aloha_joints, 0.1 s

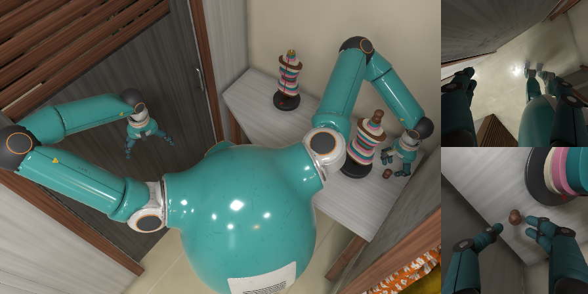R joints 103 54 131 122 -87 -57 -156, 77 -574 70, 0 0 -100, 100 9 0, 37, tips 0 -28 145, 12 27 147, -12 26 147. L joints -7 140 33 137 -53 65 -29, 267 245 277, 6 8 -100, 6 -100 -8, 126, tips 0 75 145, 12 -74 147, -12 -74 147. Torso joints 485. Base. Camera -373 57 1113, 56 -4 -82, -22 -97 -10
[-0.115, 2.442, 0.569, 2.387, -0.917, 1.139, -0.505, 1.00, 0.000, 0.075, 0.145, 0.012, -0.074, 0.147, -0.012, -0.074, 0.147, 1.803, 0.941, 2.283, 2.121, -1.519, -0.991, -2.721, 0.29, 0.000, -0.028, 0.145, 0.012, 0.027, 0.147, -0.012, 0.026, 0.147, 0.485, 0.000, 0.000, 0.000]

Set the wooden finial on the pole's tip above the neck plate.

[-0.114, 2.442, 0.569, 2.388, -0.918, 1.140, -0.504, 1.00, 0.000, 0.075, 0.145, 0.012, -0.074, 0.147, -0.012, -0.074, 0.147, 1.797, 0.943, 2.293, 2.118, -1.512, -0.987, -2.725, 0.29, 0.000, -0.028, 0.145, 0.012, 0.027, 0.147, -0.012, 0.026, 0.147, 0.485, 0.000, 0.000, 0.000]
